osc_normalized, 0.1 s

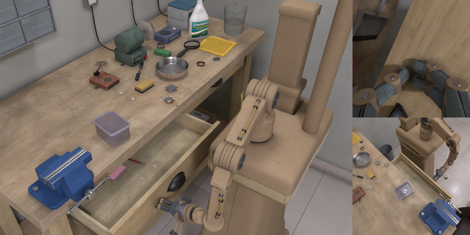R 336 -186 29, -3 -91 -42, 48 -38 79, 2, tips 0 -9 122, 10 8 123, -10 5 122. Camera 913 281 1007, -64 -44 -63, -57 82 -1

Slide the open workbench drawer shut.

[-0.006, -0.123, -0.001, -0.009, -0.038, 0.012, 0.90, 0.000, 0.000, 0.000, 0.000, 0.000, 0.000, 0.000, 0.008, 0.003]
